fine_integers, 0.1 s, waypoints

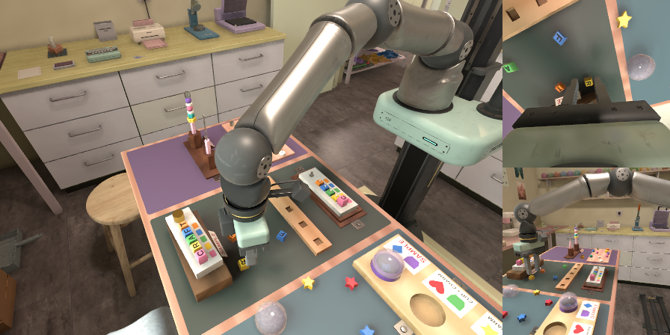R 728 156 43, -1 0 -100, 29 96 0, 30. Camera 859 415 495, -36 -67 -65, -87 49 -2
72807,15600,4331,-4525,-31012,-46,3008

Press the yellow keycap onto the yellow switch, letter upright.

74249,15700,3200,-2147,-31301,-68,3007
